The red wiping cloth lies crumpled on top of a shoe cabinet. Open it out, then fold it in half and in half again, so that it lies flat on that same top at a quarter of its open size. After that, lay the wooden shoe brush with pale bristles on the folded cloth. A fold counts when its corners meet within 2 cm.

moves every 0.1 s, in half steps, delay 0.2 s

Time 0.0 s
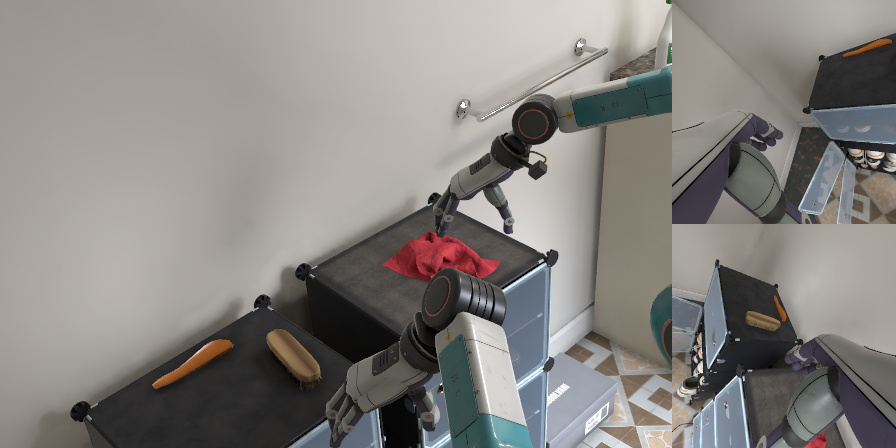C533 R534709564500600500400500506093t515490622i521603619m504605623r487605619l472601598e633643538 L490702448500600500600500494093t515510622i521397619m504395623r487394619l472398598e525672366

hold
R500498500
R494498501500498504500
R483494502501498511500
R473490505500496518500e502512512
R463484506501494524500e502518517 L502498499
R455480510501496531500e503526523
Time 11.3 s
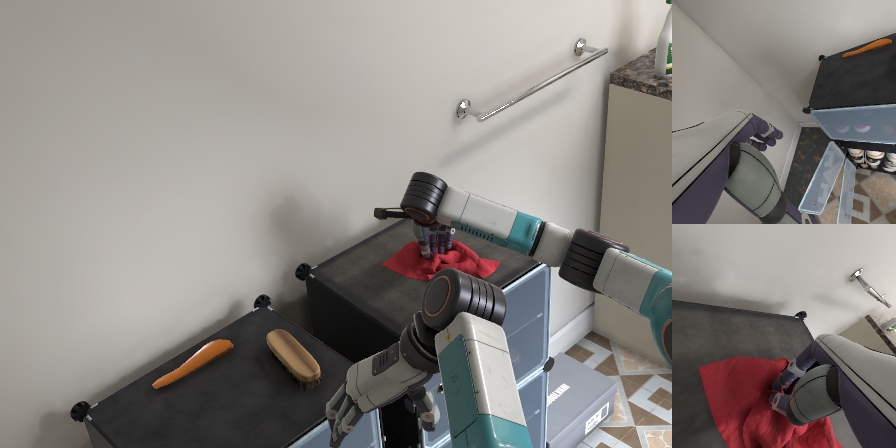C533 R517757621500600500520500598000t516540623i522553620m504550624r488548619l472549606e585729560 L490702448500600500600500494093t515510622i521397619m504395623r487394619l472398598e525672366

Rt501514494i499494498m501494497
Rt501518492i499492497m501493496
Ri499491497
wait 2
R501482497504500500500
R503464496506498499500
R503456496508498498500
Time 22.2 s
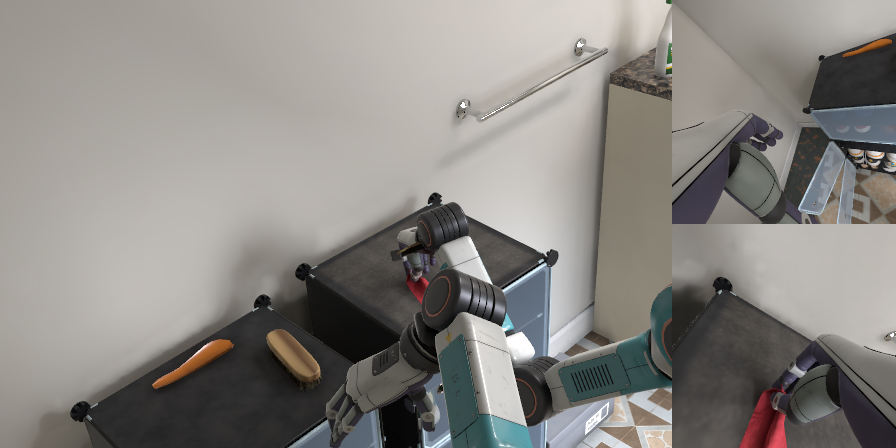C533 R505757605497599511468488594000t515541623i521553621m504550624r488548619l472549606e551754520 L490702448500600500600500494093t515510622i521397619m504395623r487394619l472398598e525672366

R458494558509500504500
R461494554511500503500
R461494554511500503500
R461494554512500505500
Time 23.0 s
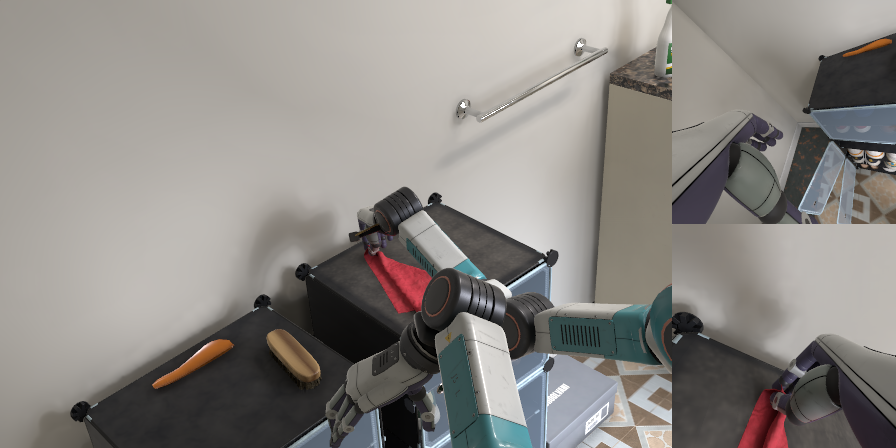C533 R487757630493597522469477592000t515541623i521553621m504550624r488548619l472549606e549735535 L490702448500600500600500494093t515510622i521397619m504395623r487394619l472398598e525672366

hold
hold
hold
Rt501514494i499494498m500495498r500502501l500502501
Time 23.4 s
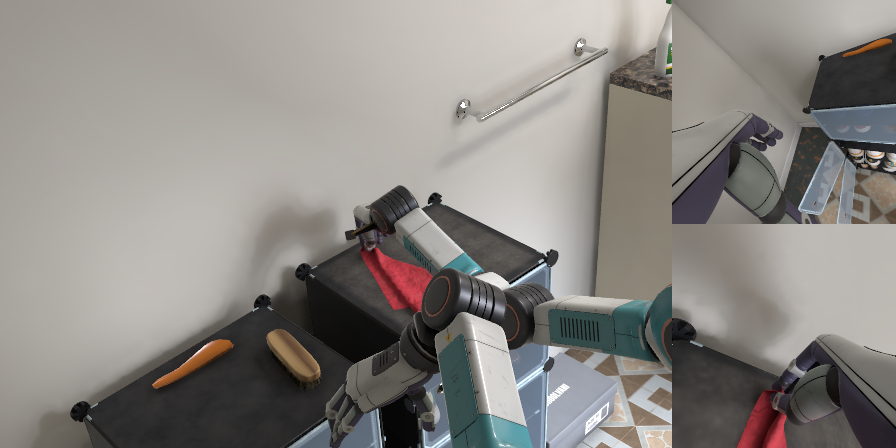C533 R486757631493597523469476592000t515541623i521553621m504550624r488548619l472549606e549734535 L490702448500600500600500494093t515510622i521397619m504395623r487394619l472398598e525672366

Rt500502497i500503500m500506499r499511502l498508502
Rt500489499i500513502m500514500r500515501l499518502
Rt500484500i500517503m501517500r500517500l500516501
Rt500484501i500514501m501513499r501511499l501511500
Rt500492500i500506500m500509499r500507499l502506500
Rt500497500r500504499l501505500
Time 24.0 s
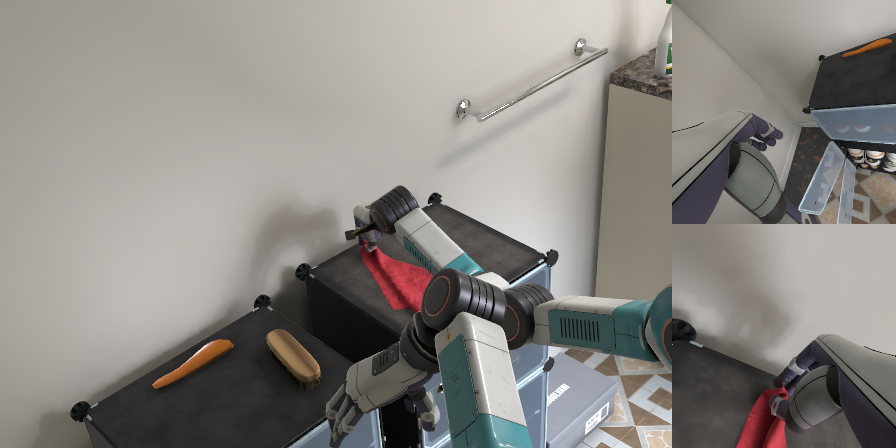C533 R486757631493597523469476592020t515530622i521567623m504564624r487565621l471566608e549734535 L490702448500600500600500494093t515510622i521397619m504395623r487394619l472398598e525672366

Rm500502500
Rr500502500
hold
R501484497t500497500i500503500m500503500r500503500l500503500
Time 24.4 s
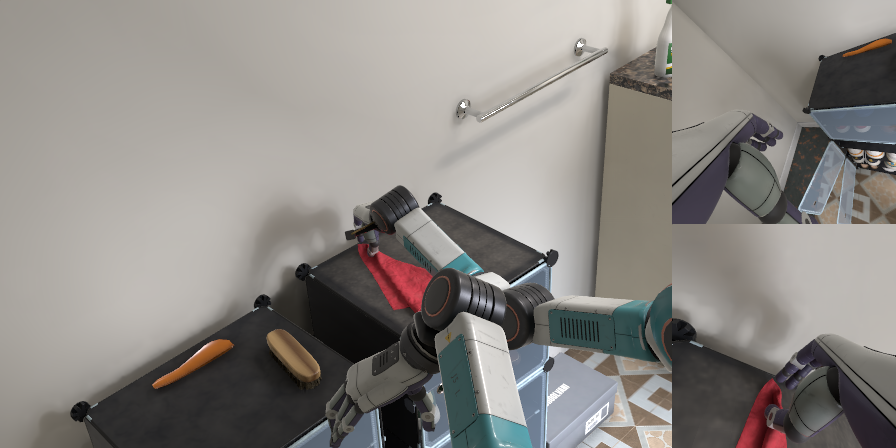C533 R486757631493597523469476592030t515525622i521570623m504570623r487570619l472572608e549734535 L490702448500600500600500494093t515510622i521397619m504395623r487394619l472398598e525672366

R503458494t500494500i500507500m500506500r500507500l500507499
R504450482497500499500t500491500i500510500m500509500r500509500l500509499
R507464467492498493500t500489500i500511500m500511500r500511500l500509498
R507484458488496490500t500489500i500511500m500511500r500511500l500509498
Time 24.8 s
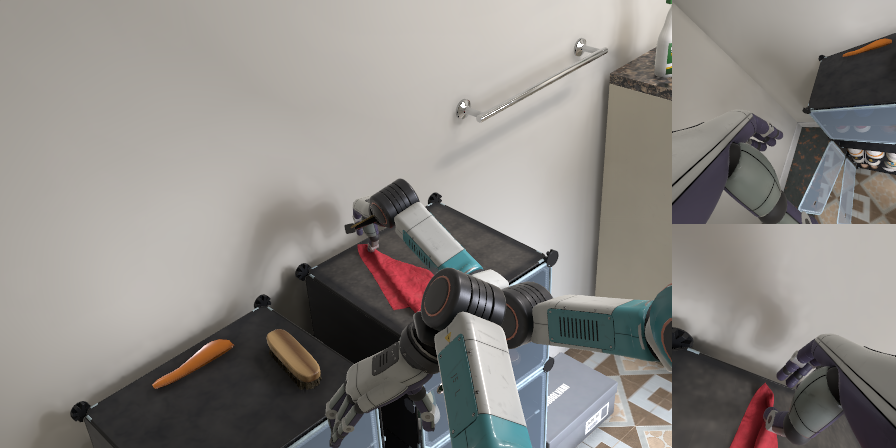C533 R487750629493597522469476592041t515519622i521576623m504576623r487577620l472578607e547733534 L490702448500600500600500494093t515510622i521397619m504395623r487394619l472398598e525672366

R507498453487496489500t500488500i500511500m500511500r500511500l500509497
R509506452487496489500t500489500i500510499m500511500r500511500l500508497
R509506452487496489500t500489500i500509498m500510500r500510500l500508497
R509508452485496490500m500507500l500507497
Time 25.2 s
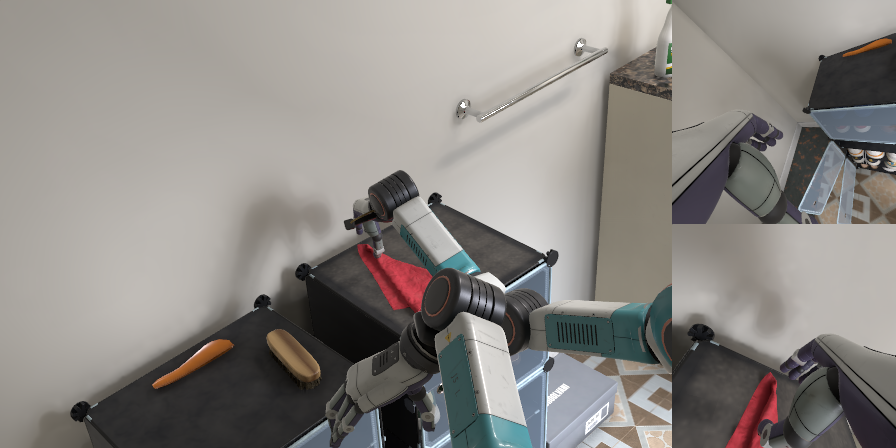C533 R489749617501599512464489593073t515504622i521592622m504592623r487592620l472591604e545735530 L490702448500600500600500494093t515510622i521397619m504395623r487394619l472398598e525672366

R509506452487496489500
R506504463490498489500l500502499
R502502483
R501500497497500499500
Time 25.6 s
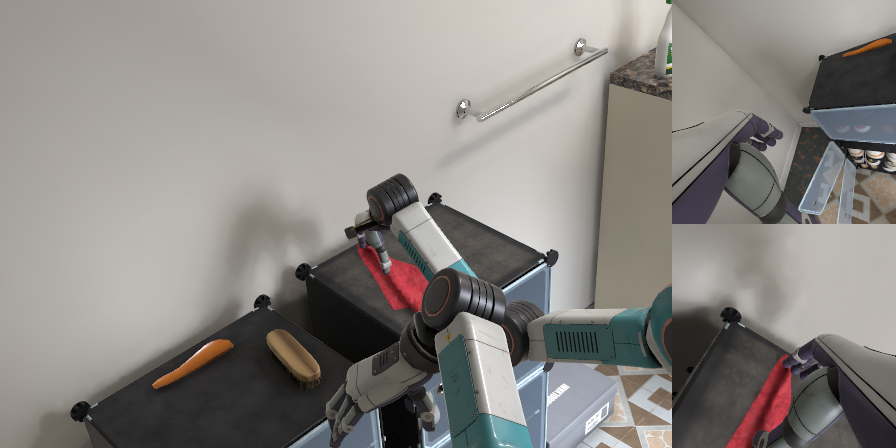C533 R490750609508600505462498592083t515498622i521596621m504597623r487597620l472596601e544737527 L490702448500600500600500494093t515510622i521397619m504395623r487394619l472398598e525672366

hold
hold
R501516493500498496500
R501534488502498490500
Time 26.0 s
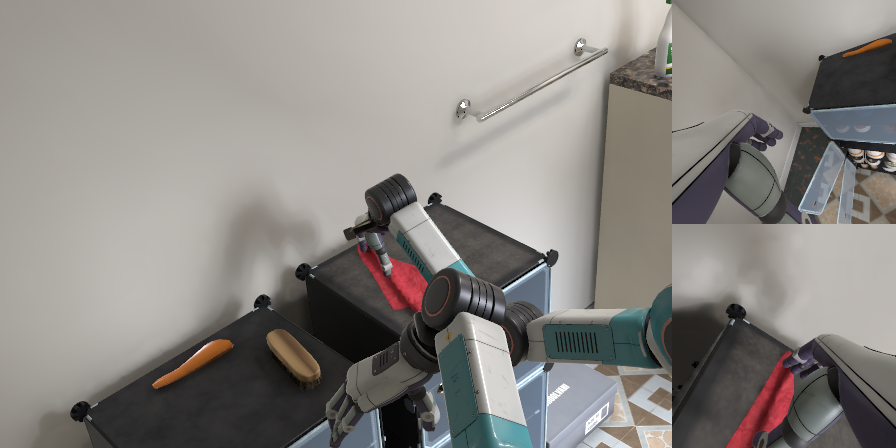C533 R491750608508600504462500592083t515498622i521596621m504597623r487597620l472596601e543737527 L490702448500600500600500494093t515510622i521397619m504395623r487394619l472398598e525672366

R500544487503498489500
R501540488502500490500
R503522492502500495500
R501506497
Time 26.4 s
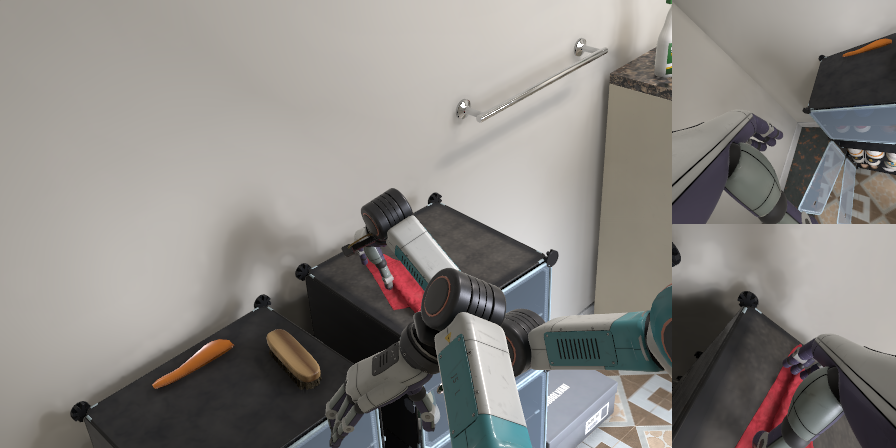C533 R491759606515599505461502592083t515498622i521596621m504597623r487597620l472596601e544741525 L490702448500600500600500494093t515510622i521397619m504395623r487394619l472398598e525672366

hold
hold
hold
R503498501499500503500
R503500501497498508500
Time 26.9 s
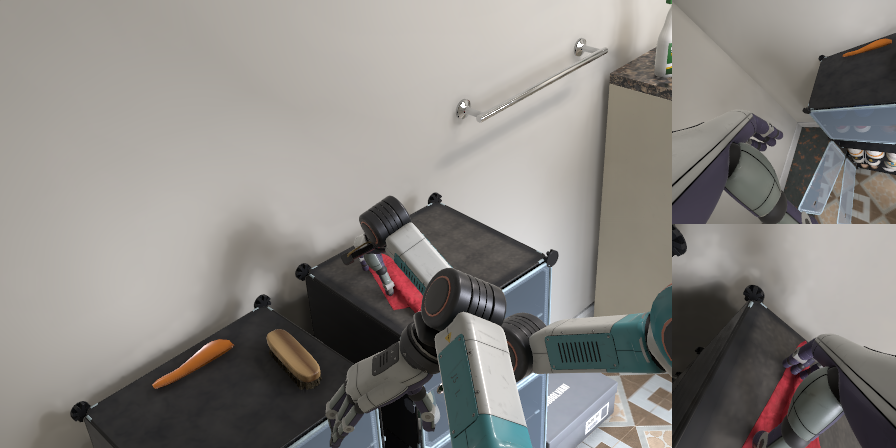C533 R491760605516599506461501592083t515498622i521596621m504597623r487597620l472596601e545742524 L490702448500600500600500494093t515510622i521397619m504395623r487394619l472398598e525672366

R504504500497498511500
hold
R505504502499496503500
R518506509498482501500
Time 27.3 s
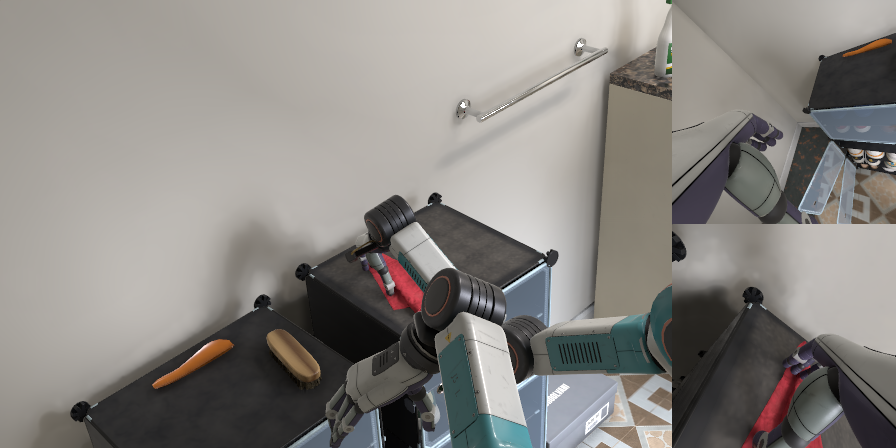C533 R491760606510599504460500592083t515498622i521596621m504597623r487597620l472596601e545744524 L490702448500600500600500494093t515510622i521397619m504395623r487394619l472398598e525672366

R531504516500470500500
R538504521500464500500
R541504522500464500500
R543504522500464500500
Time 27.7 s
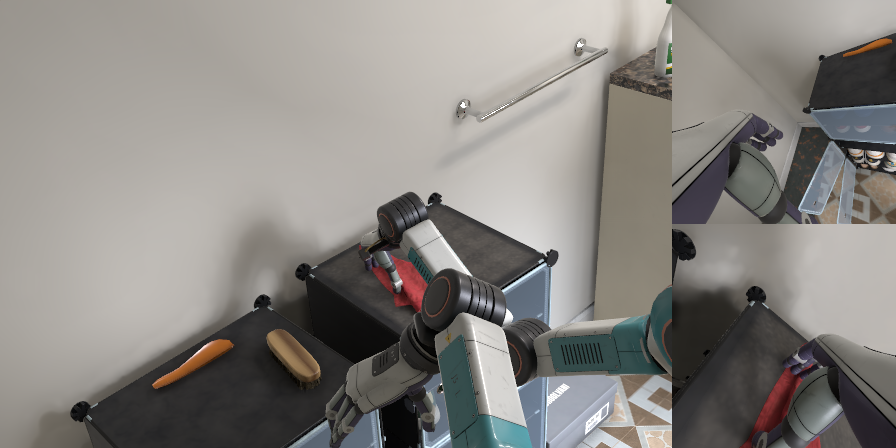C533 R495760608509599505446501584083t516498622i521596621m504597623r487597620l472596601e549747527 L490702448500600500600500494093t515510622i521397619m504395623r487394619l472398598e525672366

R549504524500464500500t499501500
R553504529500464500500
R559502530500464500500
R559502530500464500500
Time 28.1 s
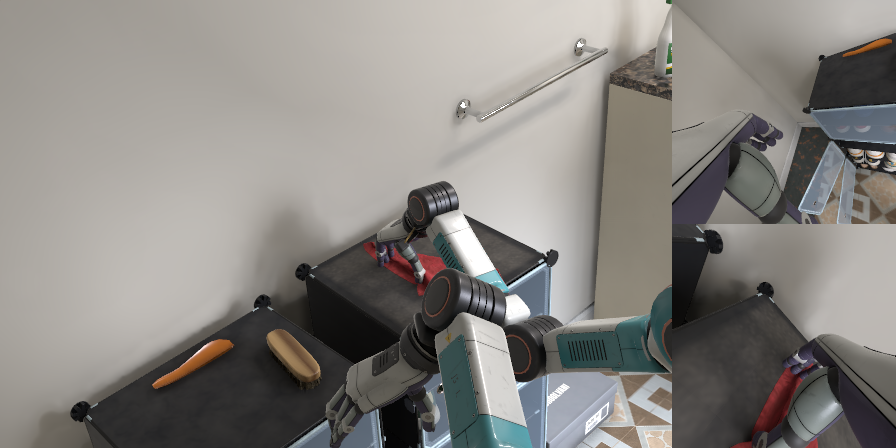C533 R506760613507599507423501564083t516498622i521596621m504597623r487597620l472596601e556749533 L490702448500600500600500494093t515510622i521397619m504395623r487394619l472398598e525672366

R559502530501470502500t499500500
R557502531501480502500
R556502534500490500500
R555502537500498500500t499500500
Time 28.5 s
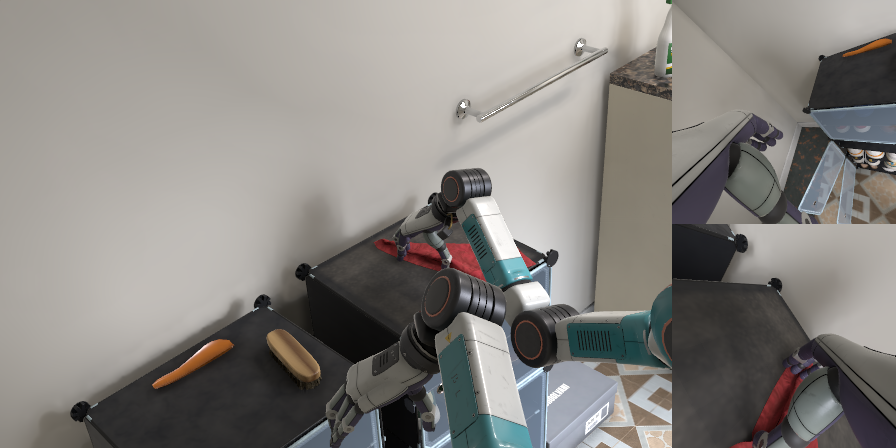C533 R519760620505599509411500546083t515498622i521596621m504597623r487597620l472596601e564748540 L490702448500600500600500494093t515510622i521397619m504395623r487394619l472398598e525672366

R553502537500502500500
R553502537500506500500
R553502537500508500500
R552500538502510499500
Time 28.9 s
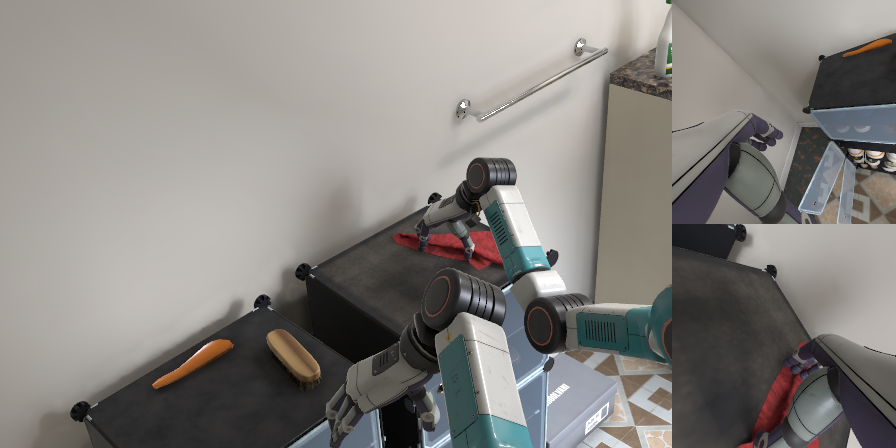C533 R529760627506599508411501546083t515498622i521596621m504597623r487597620l472596601e570747545 L490702448500600500600500494093t515510622i521397619m504395623r487394619l472398598e525672366

R552500538502514499500
R551500537501518502500
R546500537501520502500
R538502530500526500500
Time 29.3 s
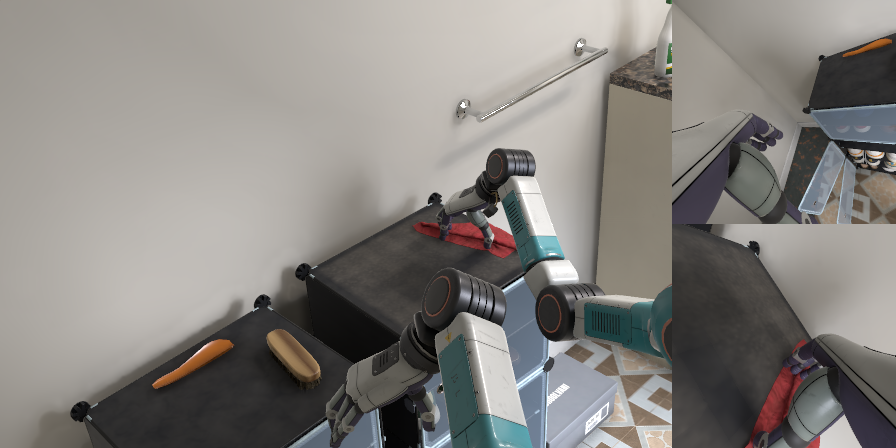C533 R540760635507599508416501554083t514498622i521596621m504597623r487597620l472596601e575745549 L490702448500600500600500494093t515510622i521397619m504395623r487394619l472398598e525672366

R527502522500528500500
R515500510502518499500
Rt501500500
hold
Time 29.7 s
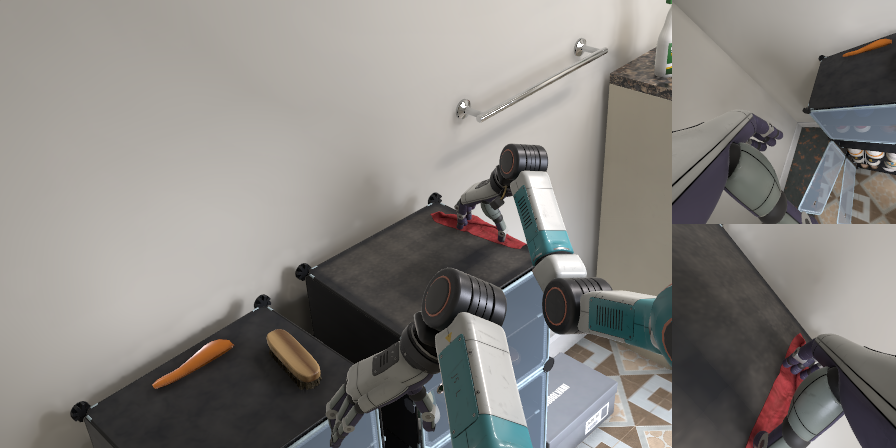C533 R548760641508599507427501569083t514498622i521596621m504597623r487597620l472596601e577744550 L490702448500600500600500494093t515510622i521397619m504395623r487394619l472398598e525672366

hold
hold
Rt501499500
hold
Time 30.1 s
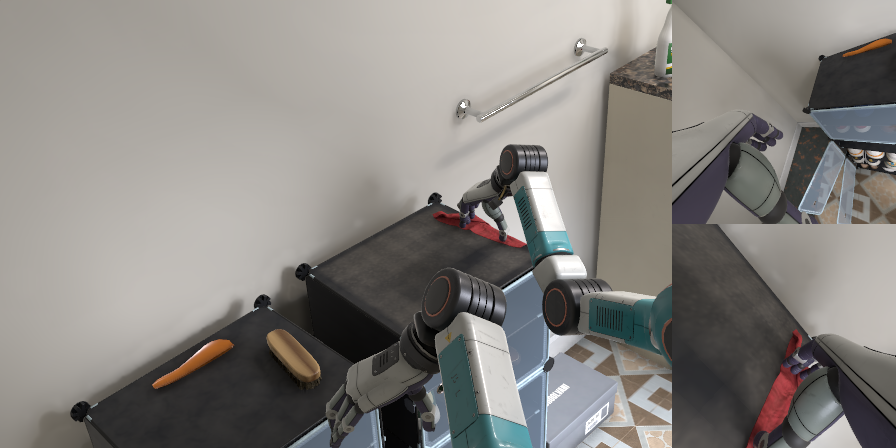C533 R548760641508599507428501569083t514498622i521596621m504597623r487597620l472596601e577745550 L490702448500600500600500494093t515510622i521397619m504395623r487394619l472398598e525672366

hold
Rt502500500
hold
hold
